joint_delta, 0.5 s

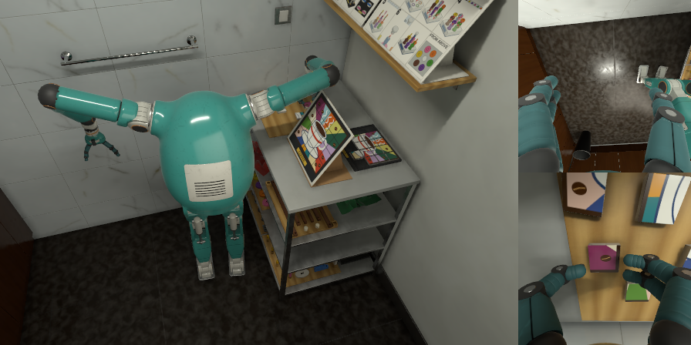R joints 71 100 -79 89 -76 69 83, 405 -555 898, 0 0 -100, -18 98 0, 47, tips 0 -33 129, 12 32 131, -12 32 131. L joints 40 117 -78 121 -88 36 -73, 223 520 811, 0 0 -100, 0 -100 0, 126, tips 0 75 145, 12 -74 147, -12 -74 147. Torso joints 468. Base. Camera -1231 -33 2109, 68 -11 -72, -15 -99 1

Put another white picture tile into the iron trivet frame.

R496496498498499494525501t500500500i500500500m500500500 B500500500
